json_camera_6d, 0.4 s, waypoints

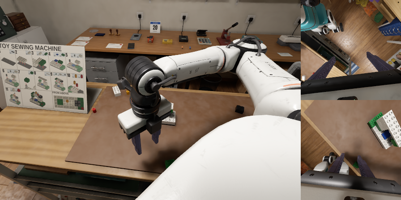R -11 141 454, 0 73 69, 82 -40 42, 54. L -454 171 -41, 0 73 68, -73 46 -50, 128. Base. Head -43 43. Camera 1371, 0 -73 -68
{"right": {"position": [-0.011, 0.141, 0.454], "rotation": [-0.578, -0.561, 0.593, 0.816, -0.398, 0.419], "gripper": 0.054}, "left": {"position": [-0.454, 0.171, -0.041], "rotation": [0.681, 0.500, -0.535, -0.733, 0.465, -0.497], "gripper": 0.128}, "base": [0.000, 0.000, 0.000], "head": [-0.748, 0.752]}

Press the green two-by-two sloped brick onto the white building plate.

{"right": {"position": [-0.021, 0.177, 0.431], "rotation": [-0.409, -0.624, 0.666, 0.913, -0.281, 0.297], "gripper": 0.054}, "left": {"position": [-0.454, 0.171, -0.041], "rotation": [0.681, 0.501, -0.535, -0.733, 0.465, -0.497], "gripper": 0.128}, "base": [0.000, 0.000, 0.000], "head": [-0.748, 0.752]}
